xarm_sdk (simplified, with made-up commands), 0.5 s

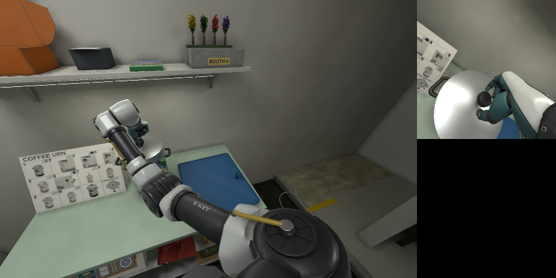R 681 -228 343, 0 0 -100, 88 -47 0, 32, tips 15 14 124, 15 79 125, 6 44 74, -10 40 64, -22 40 58. Base. Head -46 35. Camera 62 -66 747, 56 -59 -58, -72 -69 1
arm.set_servo_cartesian([681.2, -228.4, 343.3, -180.0, -0.1, 61.8])
arm.set_gripper_position(284)
arm.move_thumb(15.1, 14.1, 124.3)
arm.move_index(14.8, 78.8, 125.5)
arm.move_middle(6.2, 43.6, 73.6)
arm.move_ring(-9.9, 40.5, 64.4)
arm.move_little(-21.8, 39.8, 58.2)
base.move(0.0, 0.0, 0.0)
head.move(-46.0, 34.6)

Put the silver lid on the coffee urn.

arm.set_servo_cartesian([682.6, -226.5, 366.8, -180.0, 0.0, 61.8])
arm.set_gripper_position(395)
arm.move_thumb(15.1, 3.3, 124.3)
arm.move_index(14.8, 89.8, 125.5)
arm.move_middle(6.3, 43.7, 73.4)
arm.move_ring(-10.0, 40.4, 66.1)
arm.move_little(-21.2, 39.3, 59.6)
base.move(0.0, -0.1, 0.0)
head.move(-45.9, 34.6)
